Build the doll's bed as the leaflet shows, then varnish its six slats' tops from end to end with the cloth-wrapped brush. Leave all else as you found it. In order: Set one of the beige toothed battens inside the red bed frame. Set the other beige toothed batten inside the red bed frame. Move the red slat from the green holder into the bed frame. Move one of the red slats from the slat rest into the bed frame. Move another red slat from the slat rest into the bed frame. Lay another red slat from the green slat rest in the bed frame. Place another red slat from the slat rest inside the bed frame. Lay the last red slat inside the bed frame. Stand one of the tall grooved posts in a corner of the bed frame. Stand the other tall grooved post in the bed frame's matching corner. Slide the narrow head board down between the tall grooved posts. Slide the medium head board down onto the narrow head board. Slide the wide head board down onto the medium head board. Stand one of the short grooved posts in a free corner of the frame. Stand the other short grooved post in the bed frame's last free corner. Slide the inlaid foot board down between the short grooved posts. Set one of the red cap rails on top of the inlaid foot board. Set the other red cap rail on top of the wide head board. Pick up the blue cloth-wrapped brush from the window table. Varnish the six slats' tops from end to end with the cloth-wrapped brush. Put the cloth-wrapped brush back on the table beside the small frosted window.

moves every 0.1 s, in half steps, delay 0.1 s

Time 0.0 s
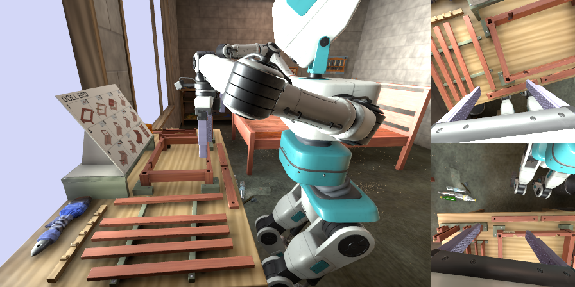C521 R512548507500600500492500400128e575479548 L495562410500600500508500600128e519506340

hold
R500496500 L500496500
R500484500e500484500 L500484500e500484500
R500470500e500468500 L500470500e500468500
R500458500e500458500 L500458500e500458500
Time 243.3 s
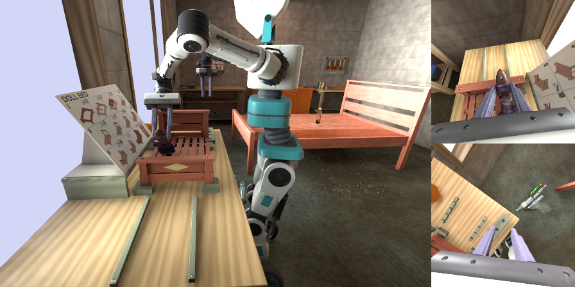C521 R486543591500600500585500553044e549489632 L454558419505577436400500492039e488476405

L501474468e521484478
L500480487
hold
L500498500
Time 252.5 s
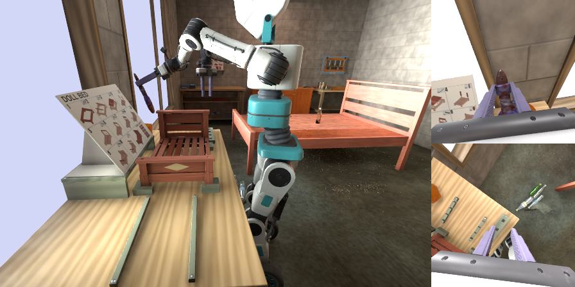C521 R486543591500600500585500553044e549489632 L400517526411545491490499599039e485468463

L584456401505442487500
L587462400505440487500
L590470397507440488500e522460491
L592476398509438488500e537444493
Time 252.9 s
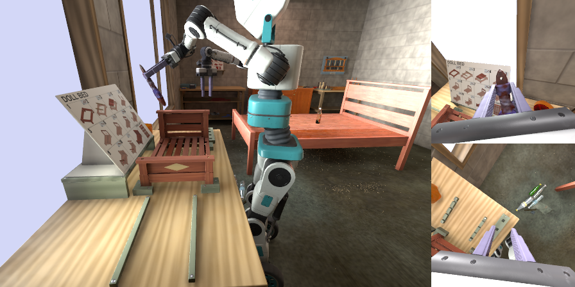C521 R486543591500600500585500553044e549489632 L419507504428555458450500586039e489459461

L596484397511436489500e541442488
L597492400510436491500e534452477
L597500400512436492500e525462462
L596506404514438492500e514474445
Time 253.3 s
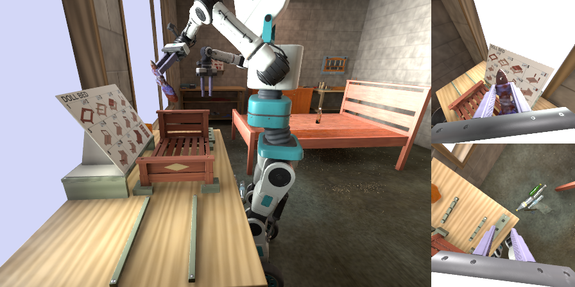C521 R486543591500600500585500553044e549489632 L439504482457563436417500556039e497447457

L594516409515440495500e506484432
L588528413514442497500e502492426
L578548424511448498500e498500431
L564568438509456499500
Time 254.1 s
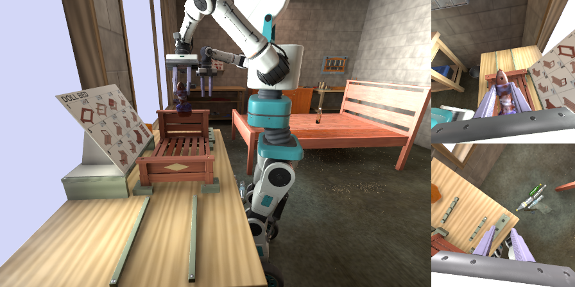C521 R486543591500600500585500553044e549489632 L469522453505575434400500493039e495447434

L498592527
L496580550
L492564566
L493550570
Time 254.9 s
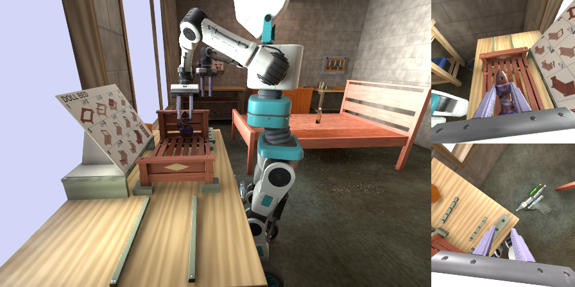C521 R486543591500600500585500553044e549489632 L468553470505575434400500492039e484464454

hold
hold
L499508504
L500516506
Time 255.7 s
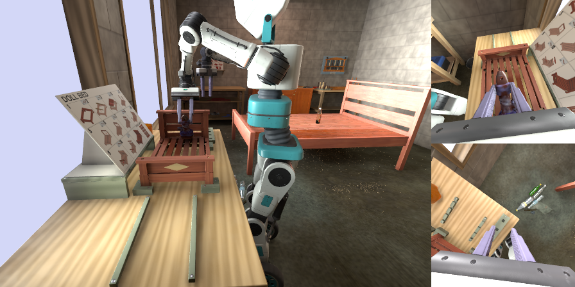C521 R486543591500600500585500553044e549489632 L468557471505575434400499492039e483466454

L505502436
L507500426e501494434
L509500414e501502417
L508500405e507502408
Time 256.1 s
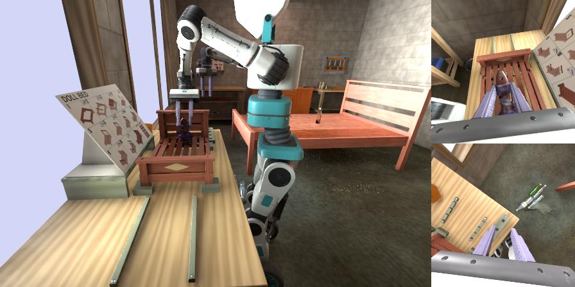C521 R486543591500600500585500553044e549489632 L469558459505575434400499492039e483464442

L508500400e511512402
L509500401e518514400
L509500401e526510409
L508500405e531520407
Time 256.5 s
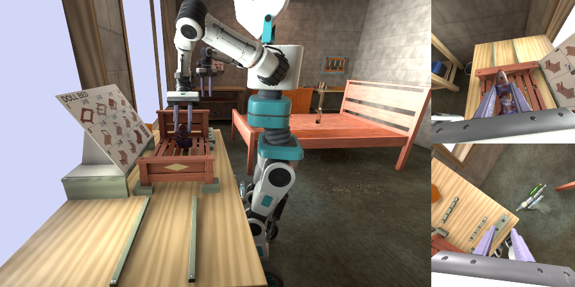C521 R486543591500600500585500553044e549489632 L471558436505576435400500492039e486466420

L507498408e536524411
L507496419e537514429
L507484460
L506474507
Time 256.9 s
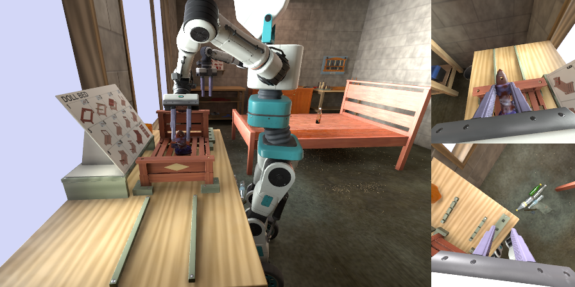C521 R486543591500600500585500553044e549489632 L472558416505576435400500492039e494469400

L506478564
L506490605498500499500
L506498626e448490617
L508500633e457490625
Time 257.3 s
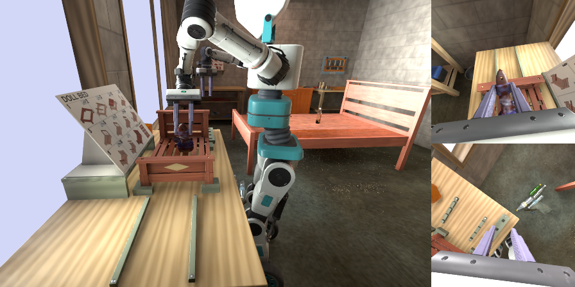C521 R486543591500600500585500553044e549489632 L474554427505574433400500492039e490467409

L510500634500500500500e469494629
L510502632e479504625
L509502619e488512607
L507502601e494514585
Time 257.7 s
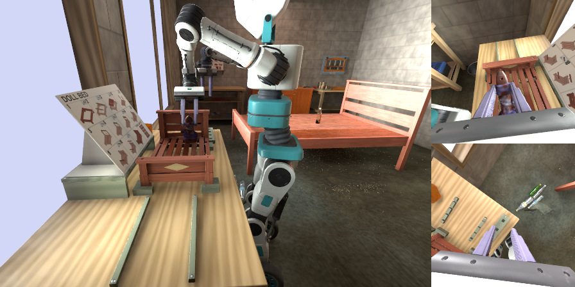C521 R486543591500600500585500553044e549489632 L475554452505573432400500492039e482466437

L505510572e496516562
L501516543e497516542
L500516513
L502512488
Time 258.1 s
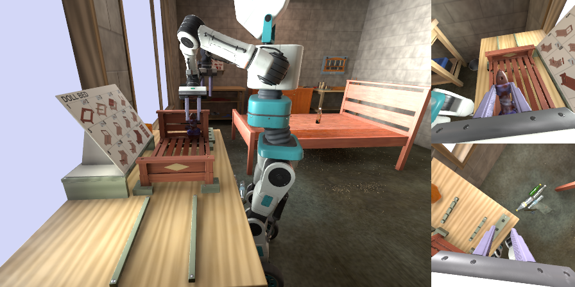C521 R486543591500600500585500553044e549489632 L477555472505573432400500492039e481470452

L504508467
L503504452
L505502436
L507500424
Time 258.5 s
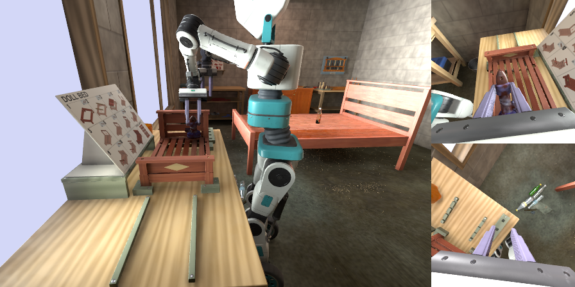C521 R486543591500600500585500553044e549489632 L477557468505574433400500492039e481469447

L507500413
L508500405
L509500403
L509500403
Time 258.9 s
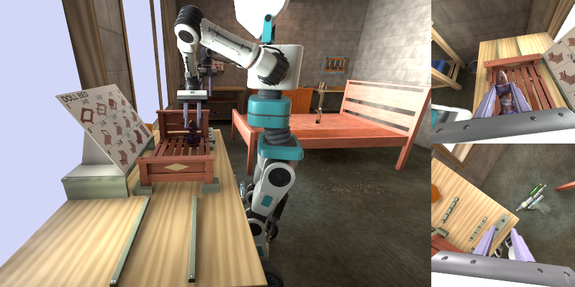C521 R486543591500600500585500553044e549489632 L479558448505575434400500492039e483467429

L509500403
L507498402
L507498407
L508496417
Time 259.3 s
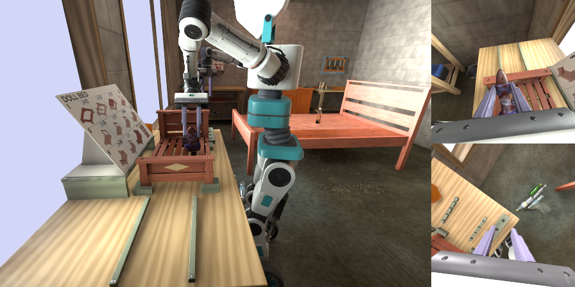C521 R486543591500600500585500553044e549489632 L481558426505575434400500492039e490467409

L505486442
L504474467
L500480487
L499492497
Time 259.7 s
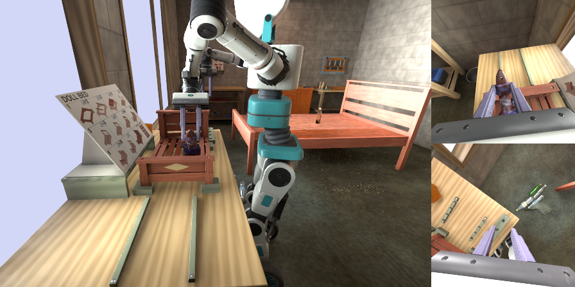C521 R486543591500600500585500553044e549489632 L482555413505574433400500492039e499468396

L500498500
hold
L500500504
L501500526
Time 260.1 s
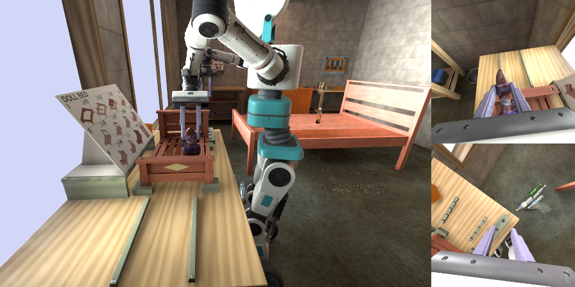C521 R486543591500600500585500553044e549489632 L482554412505574433400500492039e499468395

L502500552
L504498581
L506500603e450486599
L509500619e452490617
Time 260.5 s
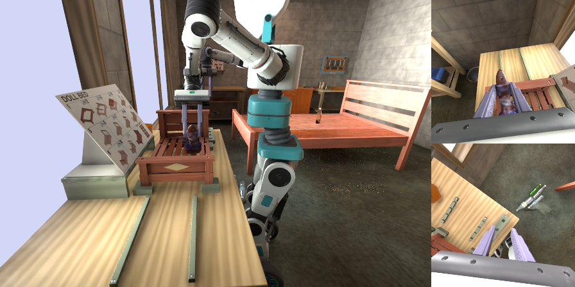C521 R486543591500600500585500553044e549489632 L482554423505574432400500492039e493466405

L508500627e459498621
L509500629500500500500
L508500627
L508500614
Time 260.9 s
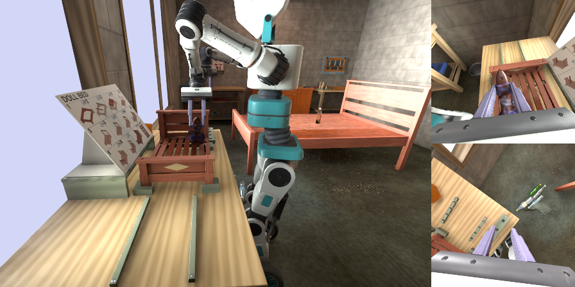C521 R486543591500600500585500553044e549489632 L484554450505573432400500492039e483465432

L507502595
L503510567
L500516540
L500516511
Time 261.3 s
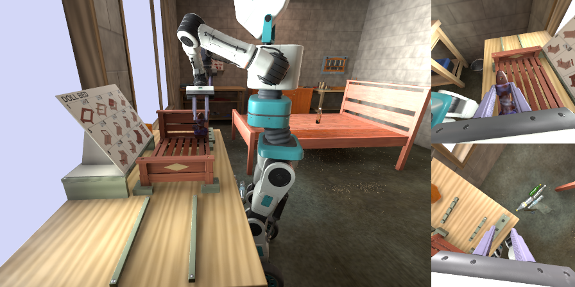C521 R486543591500600500585500553044e549489632 L486555471505573432400500492039e481469451

L500512487
L502508467e501492475
L503504452
L504500438498498499500
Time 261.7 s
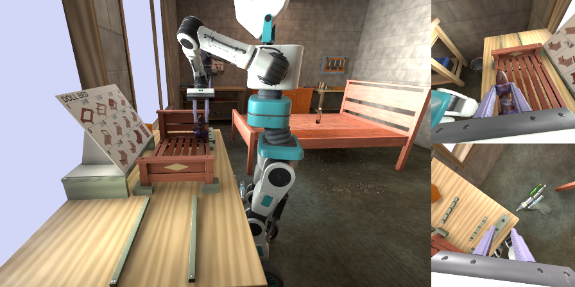C521 R486543591500600500585500553044e549489632 L486557469505574432400500492039e481470450

L507500426
L509500414498500499500
L508500405
L507500402e519488415
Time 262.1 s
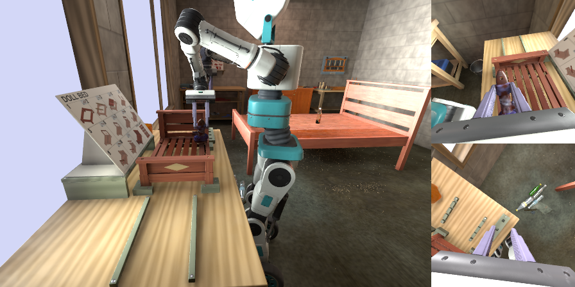C521 R486543591500600500585500553044e549489632 L488558454505574433400500492039e482468436

L509500403e525490416
L509500403e530496413
L508500405e537500412
L507498408
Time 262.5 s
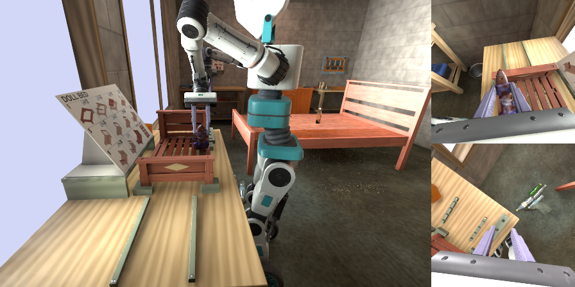C521 R486543591500600500585500553044e549489632 L489558432505574433400500492039e488466415

L506496417
L505484442
L504474467
L502480488
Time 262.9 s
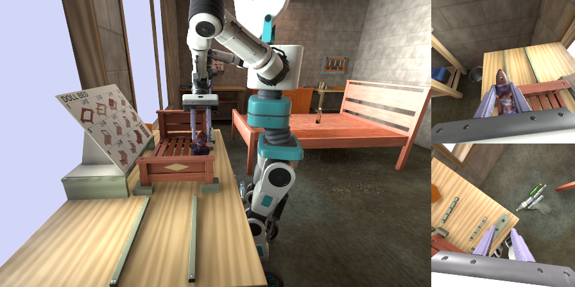C521 R486543591500600500585500553044e549489632 L491557416506574433400500491039e498467398

L501492498
hold
hold
L491482514504504500500
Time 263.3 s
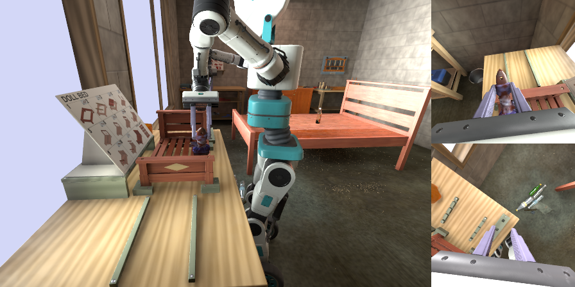C521 R486543591500600500585500553044e549489632 L491554413506573432400500492039e500466396

L480466531508512501500
L464460557515522501500
L451462580522530500500e503470520
L442460598527536497500e502470522
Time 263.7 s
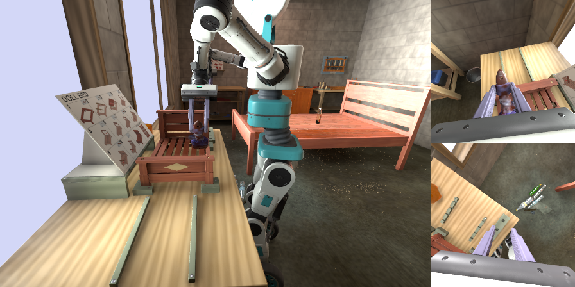C521 R486543591500600500585500553044e549489632 L487548420499577436400500501039e501463397

L439456605529540496500e498478523
L438454609530540494500e494484521
L438456609529540492500e489490524
L440456610528542489500e485494529
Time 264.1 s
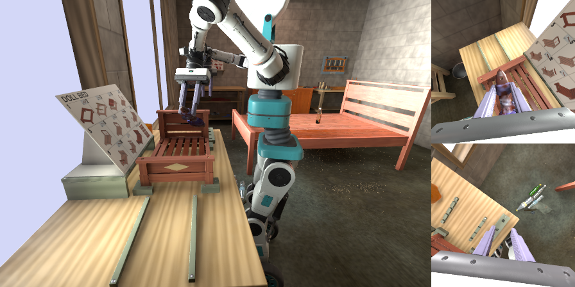C521 R486543591500600500585500553044e549489632 L474539443487589456404500529039e500458402

L440454610528542487500e481498533
L441454610527542485500e474502540
L442454609525542484500e468504550
L442454609523542483500e466506562
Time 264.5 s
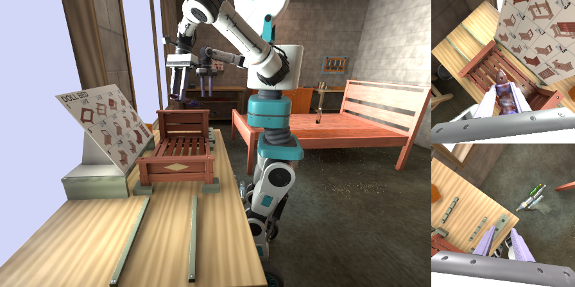C521 R486543591500600500585500553044e549489632 L461528467487597479418501558039e496457410

L443456607519542484500
L434470601508542495500
L421486596497544507500
L411502588486542525500
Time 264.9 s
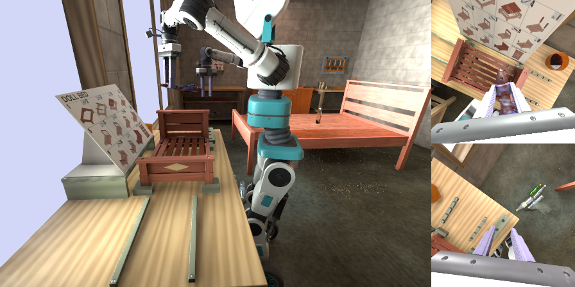C521 R486543591500600500585500553044e549489632 L448519490494600495441500581039e488459428

L404514579483540540500
L402518574484540548500e502504575
L402518574486540548500
L401516576488540549500
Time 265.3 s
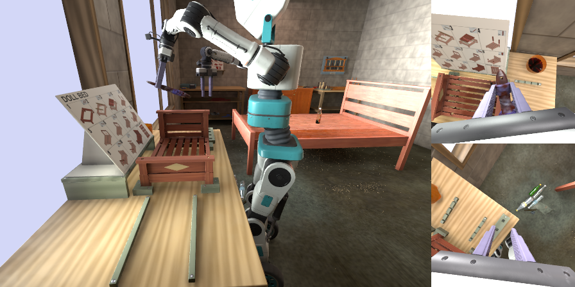C521 R486543591500600500585500553044e549489632 L428521509468594490469500595039e485461450

L401516580492542550500
L401514580497542552500
L405512582500540551500
L406512584504540551500
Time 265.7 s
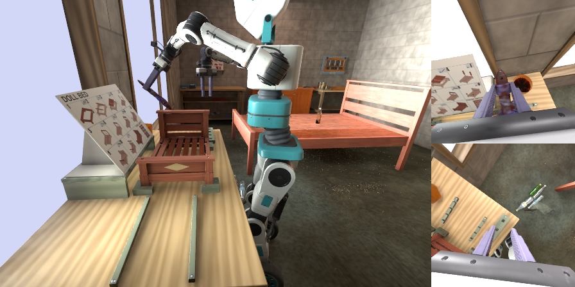C521 R486543591500600500585500553044e549489632 L407525526434576499499500600039e485466460

L408512587509542550500
L411512588511542549500
L420518583513538545500
L445544562511530532500
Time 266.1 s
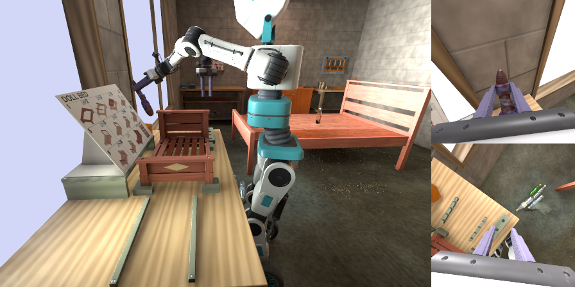C521 R486543591500600500585500553044e549489632 L386527545415547525528500596039e482477466

L470570536507520520500
L486582514
L497584503
L500578500
